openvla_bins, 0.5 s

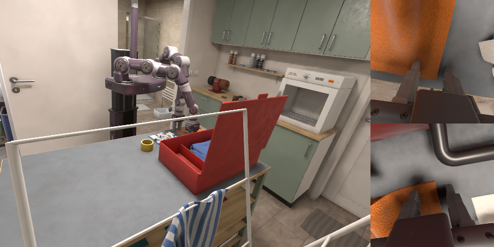R 47 112 1344, -4 93 36, -79 19 -58, 44. L -68 45 1464, -14 91 38, -78 14 -61, 39. Base. Camera 1462, 13 -92 -38

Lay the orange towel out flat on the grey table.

132 127 131 131 129 126 76 132 128 131 129 128 129 77 128 128 128
